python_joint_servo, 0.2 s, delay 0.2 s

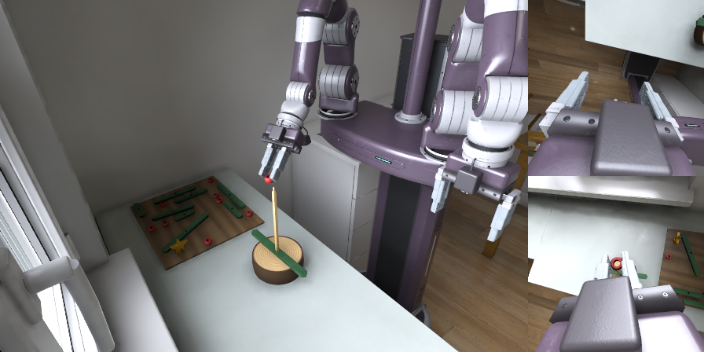R joints -20 6 26 132 2 -28 -1, 436 -52 1095, 67 23 -70, 33 -94 0, 23. L joints 35 -1 15 125 0 40 -35, 281 347 1120, 0 0 -100, 0 -100 0, 94. Torso joints 800. Base. Camera 842 544 1529, -47 -71 -52, -81 58 -6
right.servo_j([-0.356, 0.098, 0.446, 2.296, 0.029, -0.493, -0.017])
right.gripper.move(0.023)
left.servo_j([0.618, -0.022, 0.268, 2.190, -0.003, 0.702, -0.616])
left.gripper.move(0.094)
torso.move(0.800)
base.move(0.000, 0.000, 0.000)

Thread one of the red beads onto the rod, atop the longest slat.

right.servo_j([-0.372, 0.101, 0.449, 2.295, 0.005, -0.502, -0.002])
right.gripper.move(0.014)
left.servo_j([0.619, -0.022, 0.268, 2.191, -0.002, 0.702, -0.617])
